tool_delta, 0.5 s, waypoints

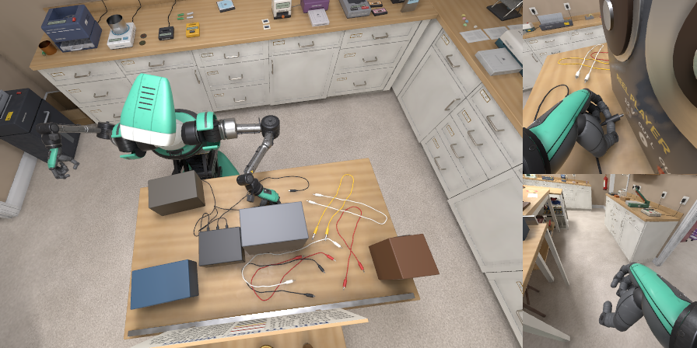R -958 971 484, 42 87 -24, -48 -1 -88, 17, tips 17 25 106, 17 69 107, 6 44 74, -10 40 66, -22 39 60. L -4 1084 309, 5 87 -50, -100 0 -9, 1, tips 18 -35 106, 19 -56 108, 7 -46 62, -10 -44 56, -23 -42 51. Base. Camera 1110, -5 90 43, 100 5 0

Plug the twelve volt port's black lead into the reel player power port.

R500500500500500500499t501500499m500500500r500500500l500500500 L510499506500499501499t502491496i502511493m500500500r500500500l500500500 B500500500
